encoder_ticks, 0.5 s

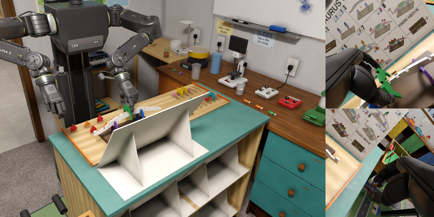R joints 109 71 -120 114 61 -51 55, 518 -312 178, 0 0 -100, 100 1 0, 19, tips 13 24 105, 20 55 105, 5 55 105, -9 34 55, -19 34 49. L joints 92 8 -108 84 54 -68 90, 572 -44 135, 0 0 -100, -100 -1 0, 37, tips 12 -6 104, 13 -73 105, 5 -37 56, -8 -35 50, -18 -34 45. Torso joints 735. Base. Camera 1406 -574 721, -65 57 -51, 64 77 4
3285,2857,680,3340,2737,1471,2669,19,13,24,105,20,55,105,5,55,105,-9,34,55,-19,34,49,3092,2138,817,3005,2667,1278,3072,37,12,-6,104,13,-73,105,5,-37,56,-8,-35,50,-18,-34,45,735,0,0,2048

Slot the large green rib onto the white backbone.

3285,2857,680,3340,2737,1471,2669,19,13,24,105,20,55,105,5,55,105,-9,34,55,-18,34,49,3086,2131,797,2997,2660,1295,3086,22,12,-12,104,13,-67,105,5,-37,56,-8,-34,51,-18,-34,45,735,0,0,2048
